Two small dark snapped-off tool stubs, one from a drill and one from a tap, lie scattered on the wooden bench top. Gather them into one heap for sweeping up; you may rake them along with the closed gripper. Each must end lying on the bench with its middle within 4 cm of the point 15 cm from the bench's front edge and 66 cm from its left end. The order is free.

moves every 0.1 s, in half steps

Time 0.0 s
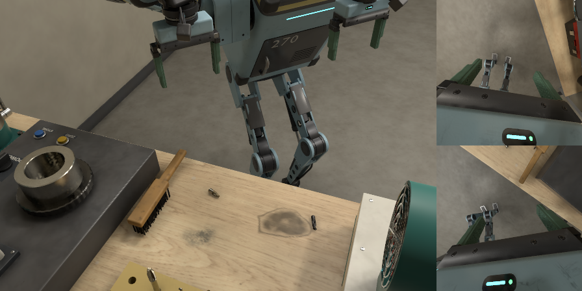C542 R478605422500600500406500465110e430568481 L575611451500600500407500464110e639570491

R500500500500500500460
R503506487500494500460
R507516470500484500460
R513530445500478500460
R516544423500476500470
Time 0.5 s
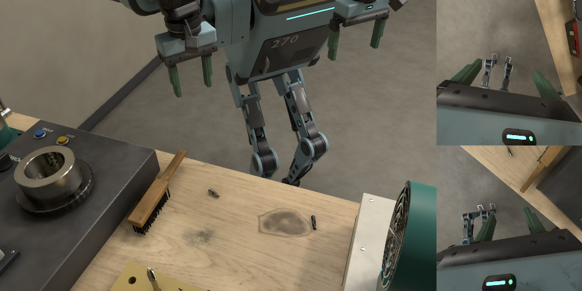C542 R479609416500600500410500456059e433567477 L575611451500600500407500464110e639570491

R519554412500476500500
R518562411500476500500
R518568415497476499500
R517576420497478499500
R516582429497478499500
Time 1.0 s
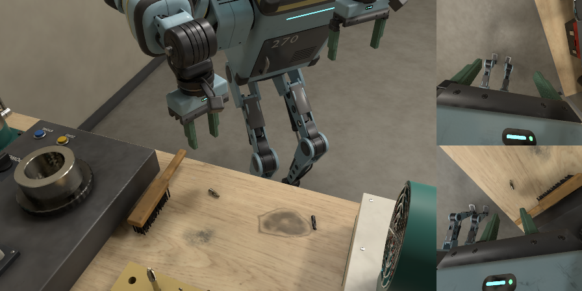C542 R484628392500600501423500436044e446568461 L575611451500600500407500464110e639570491

R514590437499476498500
R510592453499476498500
R506590468498476501500
R505572482497476499500
R503550492497476499500
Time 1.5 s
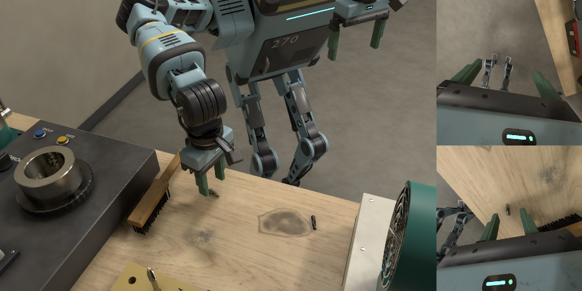C542 R486650382500600500440500420044e453577450 L575611451500600500407500464110e639570491

R499528498498484501500
R500510500500492500500
hold
R500500500
hold
R501504502
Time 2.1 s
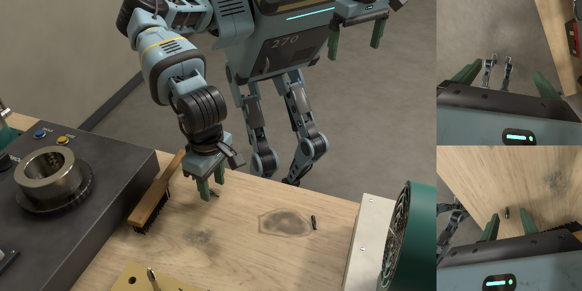C542 R486652382500600500444500417044e453579450 L575611451500600500407500464110e639570491

R502506504
R500510504500502500500
R500512504
R501512502
R501510502
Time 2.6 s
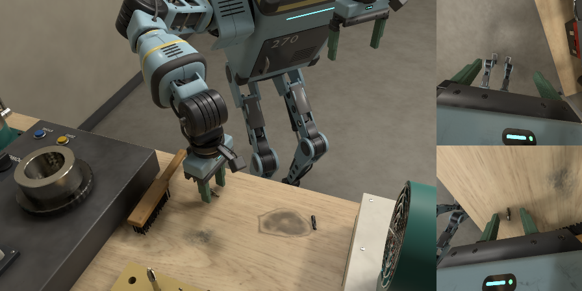C542 R486655383500600500444500417044e452579449 L575611451500600500407500464110e639570491

R500510500
R500512500
R500512500
R500512500
R500500500
